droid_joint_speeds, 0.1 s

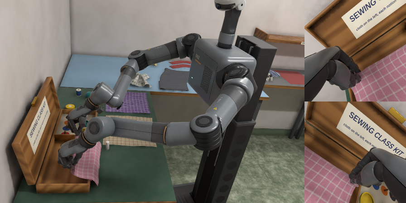R joints 62 30 -74 82 32 -69 86, 674 -11 896, 1 6 -100, 98 -18 0, 0, tips 14 41 124, 23 47 124, 6 51 124, -14 43 56. L joints 58 53 -70 84 52 -44 48, 706 184 896, -1 -6 -100, -99 17 0, 0, tips 18 -39 123, 24 -55 125, 6 -53 124, -14 -43 56. Torso joints 684. Camera 715 984 1625, -31 -82 -48, -95 29 12

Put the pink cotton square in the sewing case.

[0.02, -0.19, -0.03, -0.47, 0.03, 0.26, -0.14, 1.00, 0.000, 0.000, 0.000, 0.000, 0.000, 0.000, 0.000, 0.000, 0.000, 0.000, 0.000, 0.000, 0.07, -0.29, -0.05, -0.46, 0.09, 0.11, -0.18, 1.00, 0.000, 0.000, 0.000, 0.000, 0.000, 0.000, 0.000, 0.000, 0.000, 0.000, 0.000, 0.000, 0.000]
